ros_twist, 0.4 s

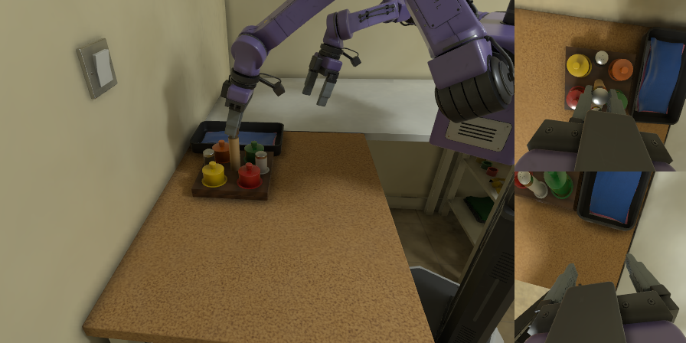R 495 58 163, 17 26 -95, 84 -55 0, 92. L 557 367 160, 24 13 -96, 46 -89 0, 31. Base. Camera 8 932 532, 54 -64 -55, -78 -63 -3

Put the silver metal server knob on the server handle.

right_twist: {linear: {x: 0.000, y: 0.000, z: 0.000}, angular: {x: 0.00, y: 0.00, z: 0.00}}
right_gripper: {position: 0.092}
left_twist: {linear: {x: 0.000, y: 0.000, z: -0.017}, angular: {x: 0.00, y: 0.00, z: 0.00}}
left_gripper: {position: 0.021}
cmd_vel: {linear: {x: 0.000, y: 0.000}, angular: {z: 0.000}}
